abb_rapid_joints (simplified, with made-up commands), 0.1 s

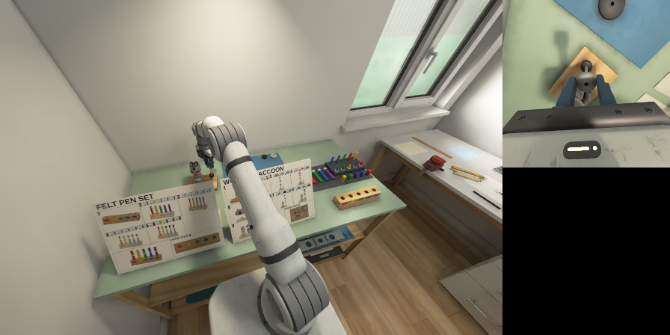R joints -11 55 62 0 63 67, 745 132 128, 0 0 -100, -83 -56 0, 33. Torso joints 538. Base. Camera 3 124 755, 70 -23 -68, -31 -95 0
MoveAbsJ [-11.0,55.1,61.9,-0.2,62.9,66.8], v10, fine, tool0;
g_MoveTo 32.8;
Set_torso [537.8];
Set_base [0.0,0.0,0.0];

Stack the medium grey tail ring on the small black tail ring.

MoveAbsJ [-11.0,56.3,62.0,-0.2,61.6,66.8], v50, fine, tool0;
g_MoveTo 24.5;
